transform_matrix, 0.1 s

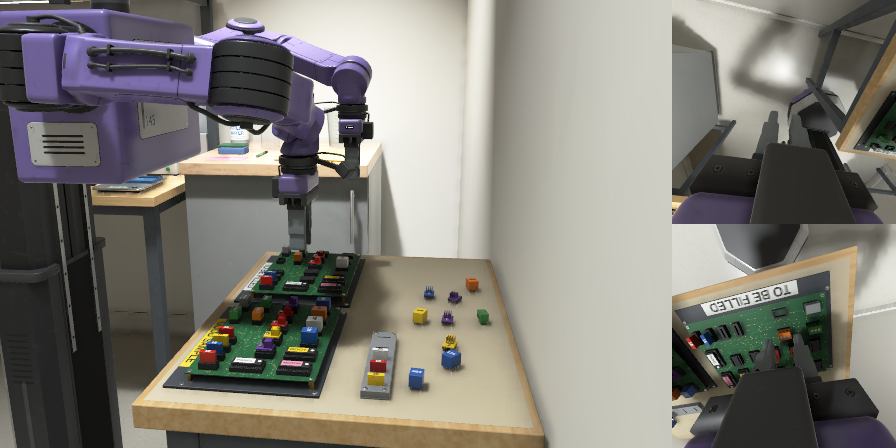R 345 47 60, 0 0 -100, 5 100 0, 28. L 402 365 128, 1 0 -100, 0 -100 0, 19. Base. Camera 560 -996 357, -14 96 -24, 99 14 -1
right matrix: -0.999 0.049 -0.001 0.345 0.049 0.999 -0.001 0.047 0.001 -0.001 -1.000 0.060; gripper: 0.028
left matrix: 1.000 -0.004 0.005 0.402 -0.004 -1.000 0.002 0.365 0.005 -0.002 -1.000 0.128; gripper: 0.019
base: 0.000 0.000 0.000

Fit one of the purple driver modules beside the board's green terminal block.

right matrix: -0.925 0.380 -0.001 0.390 0.380 0.925 -0.001 0.026 0.001 -0.001 -1.000 0.064; gripper: 0.025
left matrix: 1.000 -0.004 0.005 0.402 -0.004 -1.000 0.002 0.365 0.005 -0.002 -1.000 0.127
